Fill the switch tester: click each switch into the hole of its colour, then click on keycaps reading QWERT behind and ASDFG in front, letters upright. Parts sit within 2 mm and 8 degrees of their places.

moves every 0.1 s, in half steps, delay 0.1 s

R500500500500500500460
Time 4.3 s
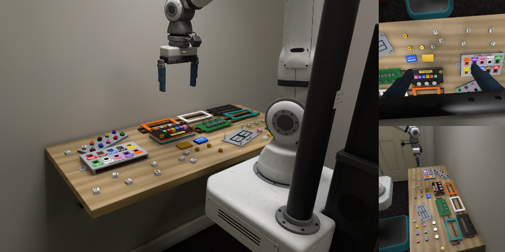C522 R495566488500600500422500437110e562466438

R491502504500500500460
R477508511500500500460
R453516523500506500460
R432524533500514500460
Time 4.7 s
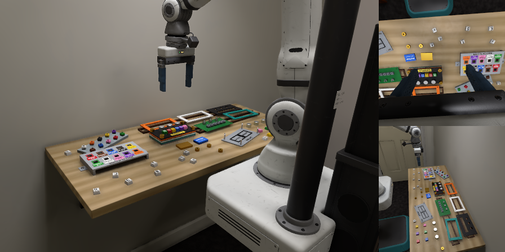C522 R493567490500600500422500437086e561466440

R412532543500524500460
R401538548500530500460
R393540550501532502465
R391542550501534502500
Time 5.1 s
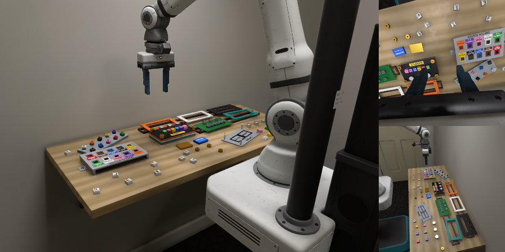C522 R475573498501600499413500451050e545470451

R394544551501534502500
R394546551501534502500
R397548550501534502500
R399552549501534502500
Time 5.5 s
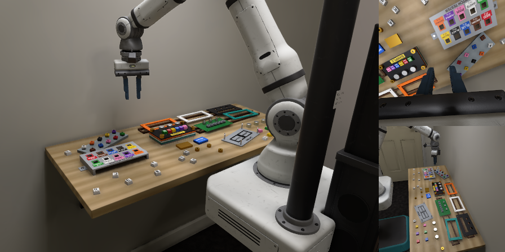C522 R453582509501600500404500473028e525481462

R415554541501534502500
R439550530501534502500
R466534517501532502500
R486518507501526502500
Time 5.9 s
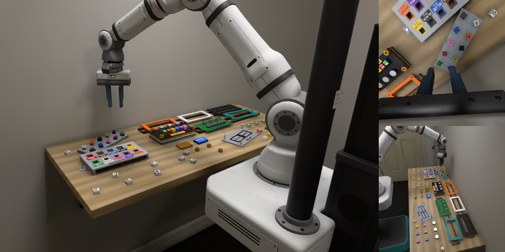C522 R438593516500600500400500496028e510494471

R496506502501516502500
hold
R500498500500502500500
hold
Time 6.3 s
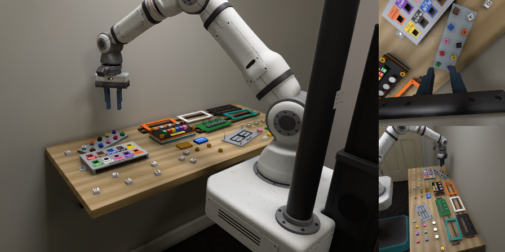C522 R437595516500600500400500506028e509497472

hold
R502516499
R502536499
R499564498
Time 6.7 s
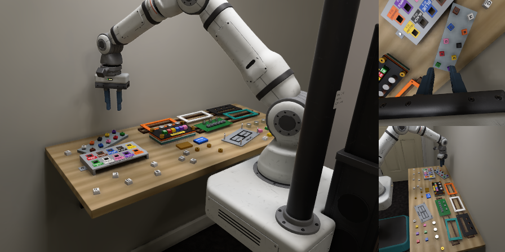C522 R437596516500600500400500507028e508497472

R497580499
R499582498
R500568500
R500540500
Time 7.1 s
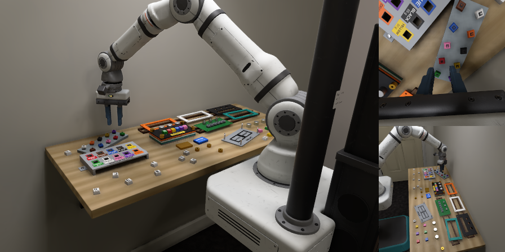C522 R436612516500600500400500507028e504502475

R500518500
hold
hold
hold
R500512500
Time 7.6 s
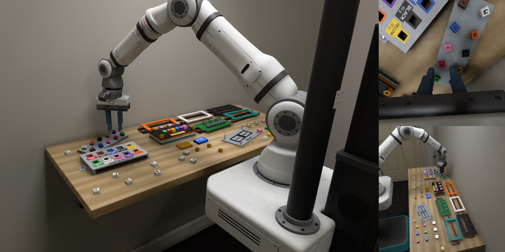C522 R436615516500600500400500507028e502505476

R501524497
R501530497
R500524500
R500518500
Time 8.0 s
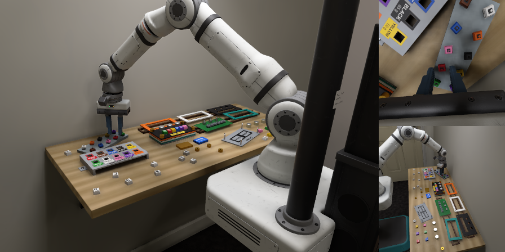C522 R436620516500600500400500507028e501507476

R500514500
R502512499
R500510500
hold
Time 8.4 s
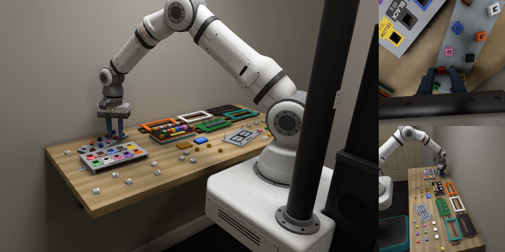C522 R437623516500600500400500507028e500508477

hold
hold
R502498499500498500472
hold
R500500500500500500500
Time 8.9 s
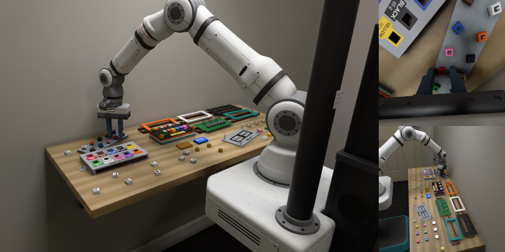C522 R437623516500600500400500506028e500509477

R500500500
hold
hold
R500496500
R500484500
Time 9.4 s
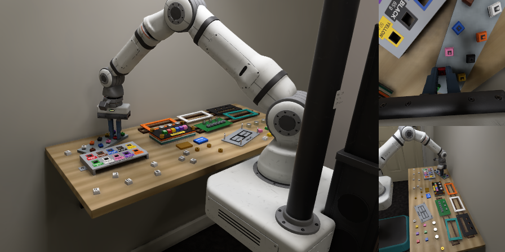C522 R437623516500600500400500506014e500509477

R499468494500498500500
R492454470500490500500
R483450442500478500500
R475464421500470500500
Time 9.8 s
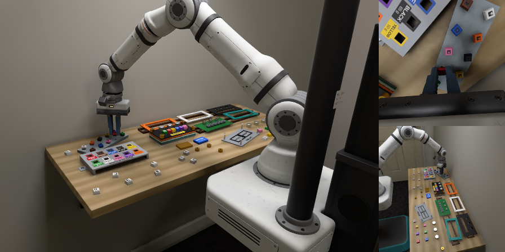C522 R436618514500600500400500504014e502505475

R473480413500464500500
R472494409500462500500
R471498407500462500500
R471504407500462500500
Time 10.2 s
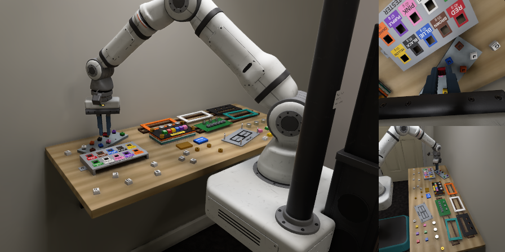C522 R431613497500600500402500480014e501501465

R473508411500462500500
R478516426500462500500
R484522443498462501500
R491520469498468501500
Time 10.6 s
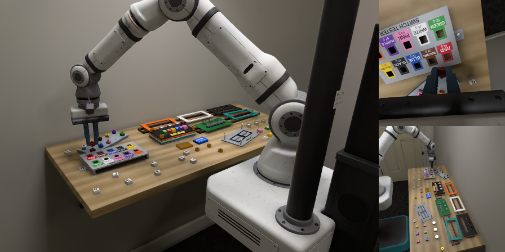C522 R425614480500600501411500455014e497501457

R497510488500474500500
R500502500500486500500
hold
hold
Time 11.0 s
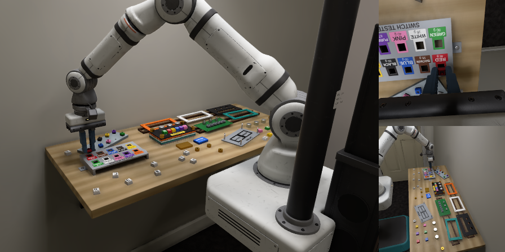C522 R424617476500600500421500439014e496502455

hold
R501506502
R501512502
R503514501
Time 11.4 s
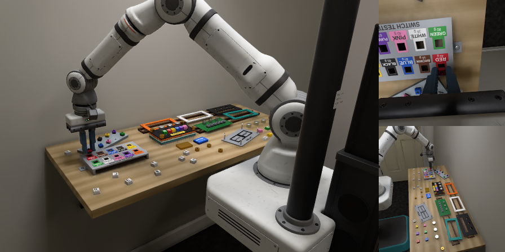C522 R424618476500600500421500439014e496502455

R503512501
R500512500
R500516500
R500518500
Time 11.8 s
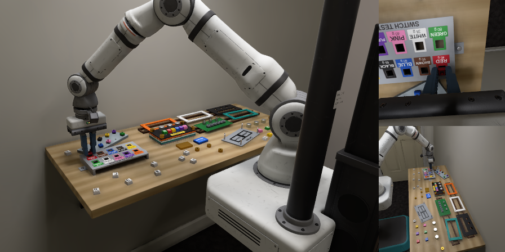C522 R424620476500600500421500439014e495503456

R501520502
hold
hold
hold
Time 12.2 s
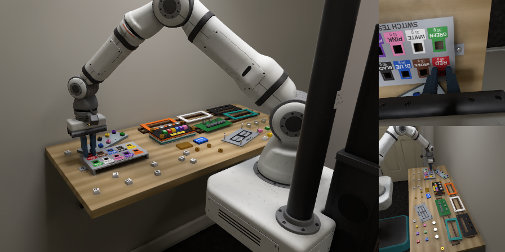C522 R424622476500600500421499439014e494504456

R501506502
R501502502
hold
hold
R500500500
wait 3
R500500500500500500514
hold
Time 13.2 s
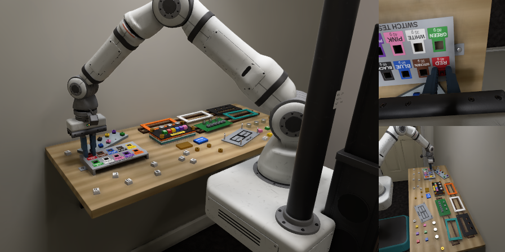C522 R424622476500600500421500439014e494504456

hold
hold
R501494502
R501480502
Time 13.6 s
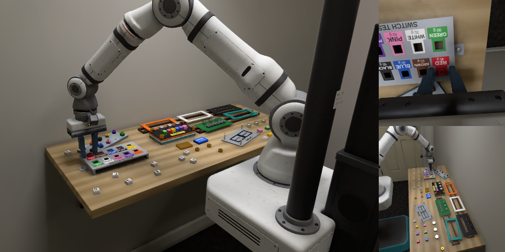C522 R424622476500600500421500439028e494504456

R499466512500496500500
R497462530500488500500
R495472549500480500500
R491494560500472500500
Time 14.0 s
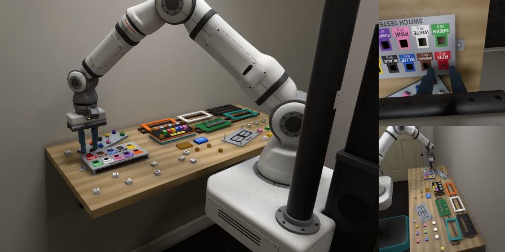C522 R424616479500600500423500436028e496502457

R493512554500470500500
R496520533502474499500
R500516513502480499500
hold
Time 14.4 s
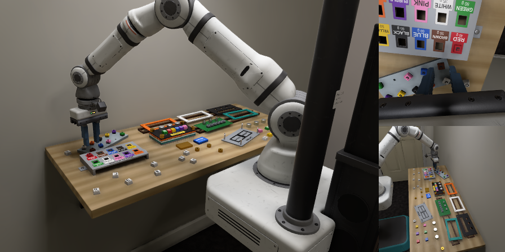C522 R423617489500600500436500423028e495506462

hold
hold
hold
R500514500
R498526501500498500500
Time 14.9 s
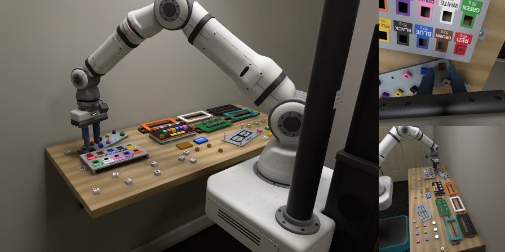C522 R423618489500600500440500420028e494507462

R500528500
R500518500
R502510499
hold
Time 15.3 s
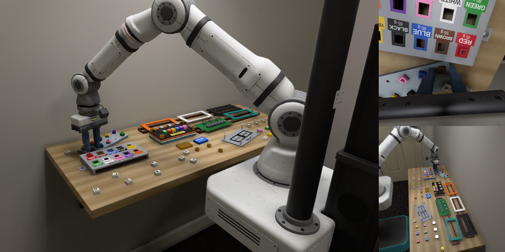C522 R423623489500600500441500420028e493509463

hold
hold
R500498500500500500472
hold
hold
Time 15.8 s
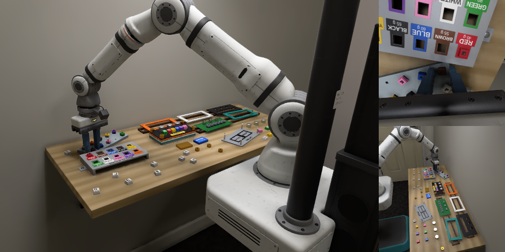C522 R423623489500600500440500420028e493509463

R500500500
hold
hold
R500498500
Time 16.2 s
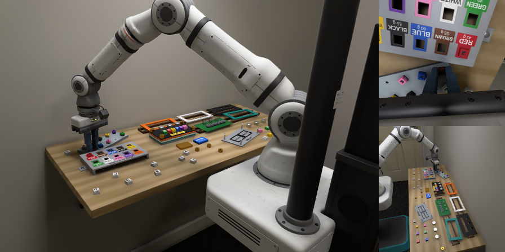C522 R423623489500600500441500420014e493509463

R500484500
R501466497500502500500
R513450489500510500500
R524448477500518500500
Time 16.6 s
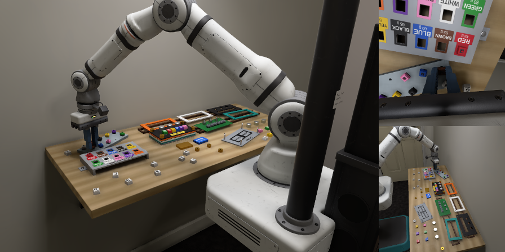C522 R423619489500600500440500420014e494507462

R539472466500526500500
R543504461498530501500
R533522473498528501500
R514520489500524500500
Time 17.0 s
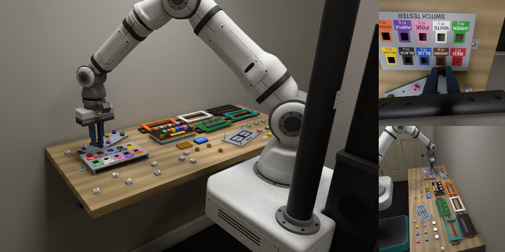C522 R430615482500600500426500433014e499499459

R504512498
hold
hold
hold
hold
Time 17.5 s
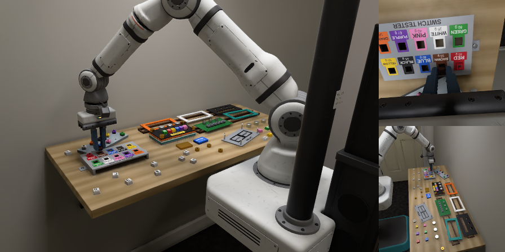C522 R431618482500600500421500439014e499499458

R500506500
R500514500
R500522500
R500522500
R502516499
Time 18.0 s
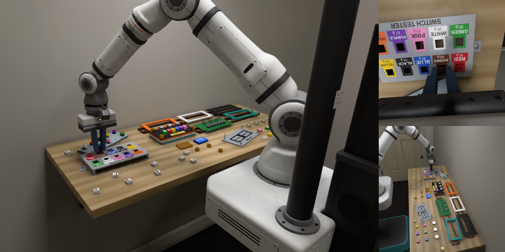C522 R431620482500600500421500439014e498500459

R500516500
hold
R500516500
hold
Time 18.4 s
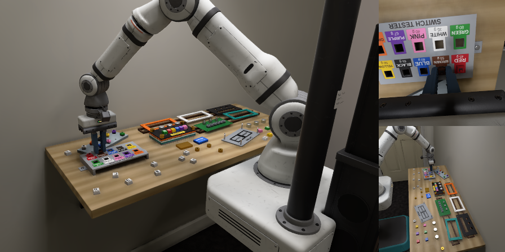C522 R431621481500600500421500439014e498501459

R500514500
R500504500
R500500500
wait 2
R500500500500502500514
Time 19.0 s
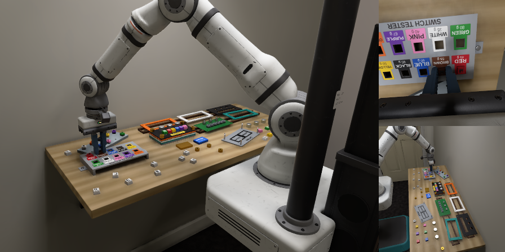C522 R431622481500600500421500439014e498501459

hold
hold
hold
R501490502
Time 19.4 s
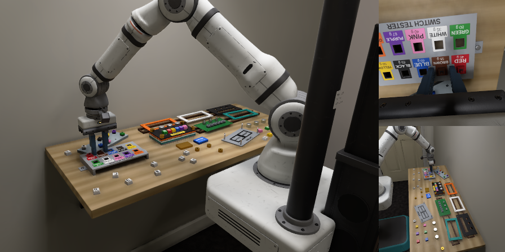C522 R431622481500600500421500439028e498501459

R501474502
R496464520
R488464548
R482478573
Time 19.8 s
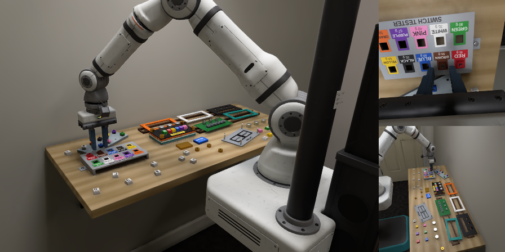C522 R431617484500600500421500439028e499500459

R480498578500502500500
R485514561
R492520533500502500500
R496514511
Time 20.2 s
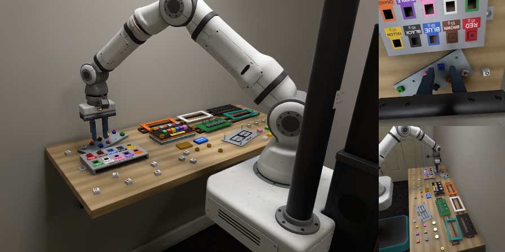C522 R427617498500600500420500440028e498504466

hold
R500502500
hold
hold
R502512499
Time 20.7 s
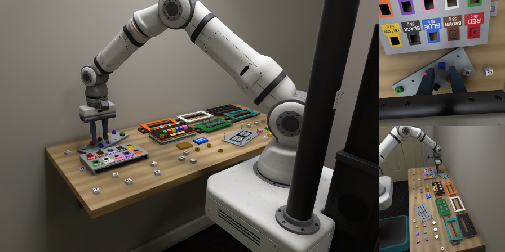C522 R427618498500600500420500440028e497506467

R502526499
R502530499
R500520500
R500508500
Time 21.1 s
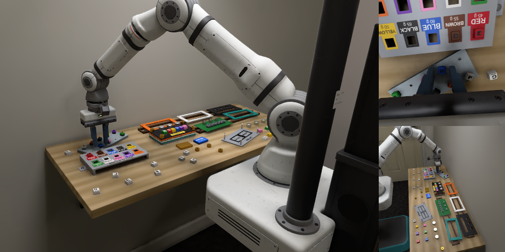C522 R427623498500600500420500440028e496508467

hold
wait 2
R500500500500500500472
hold
hold
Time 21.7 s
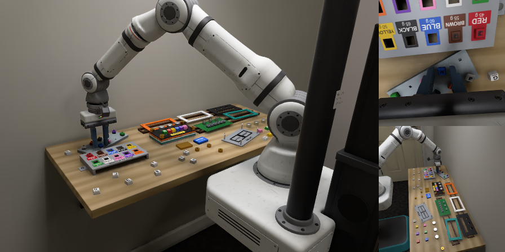C522 R427623498500600500420500440028e495508468

hold
hold
hold
R502490499
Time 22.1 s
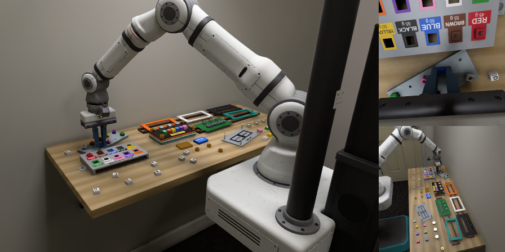C522 R427623498500600500420500440014e495508468

R502474499
R506460495
R513452485
R525458473
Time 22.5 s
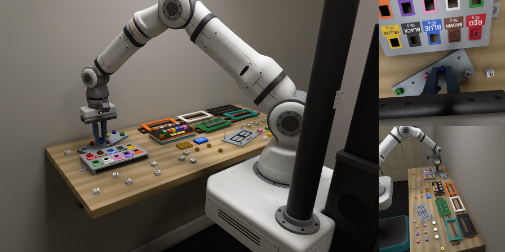C522 R428618498500600500420500440014e497506467

R535470463
R541492460500498500500
R541510460
R534520468499498498500
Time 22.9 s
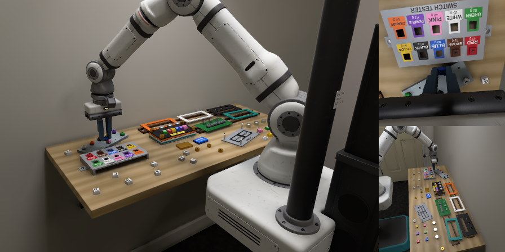C522 R436614489500600500420500440014e503497462

R518520482
R505516493
hold
hold
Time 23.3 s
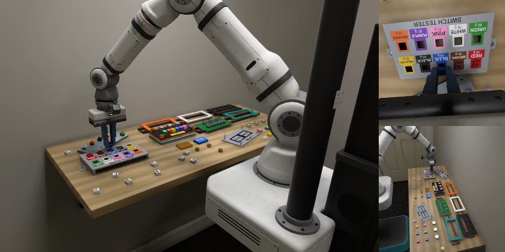C522 R438617487500600500421500439014e503496461

hold
R500508500
R500518500
R500524500
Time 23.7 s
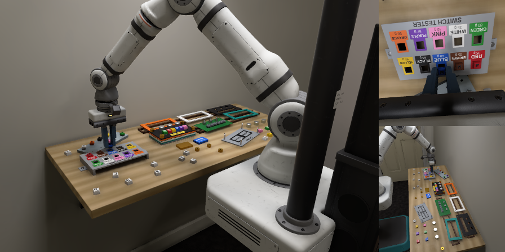C522 R438618487500600500421500439014e503497461

R500522500
R500516500
R500514500
R500514500
